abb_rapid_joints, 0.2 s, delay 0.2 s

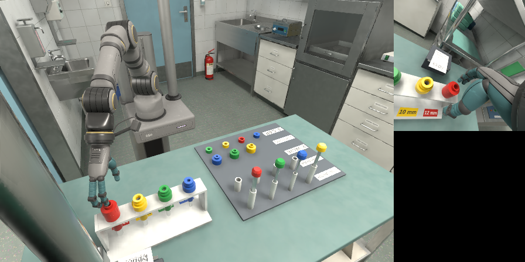R joints 30 25 9 88 -10 31 14, 566 -210 183, 2 4 -100, 87 -50 0, 65, tips 12 2 104, 17 77 105, 3 83 105. Torso joints 573. Base. Camera 972 -144 595, -75 32 -58, 41 91 -3
MoveAbsJ [30.3,24.9,8.7,87.8,-10.3,30.6,14.1], vmax, fine, tool0;
g_MoveTo 65.2;
Set_thumb [12.3,2.1,104.3];
Set_index [17.4,77.2,105.3];
Set_middle [3.3,82.7,104.9];
Set_torso [572.7];
Set_base [0.0,0.0,0.0];

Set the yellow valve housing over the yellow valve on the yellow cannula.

MoveAbsJ [26.2,20.7,11.8,90.2,-10.4,32.9,13.1], vmax, fine, tool0;
g_MoveTo 63.5;
Set_thumb [12.4,1.4,104.2];
Set_index [17.3,77.0,105.0];
Set_middle [3.2,78.5,105.1];
Set_base [-0.1,0.0,0.0];
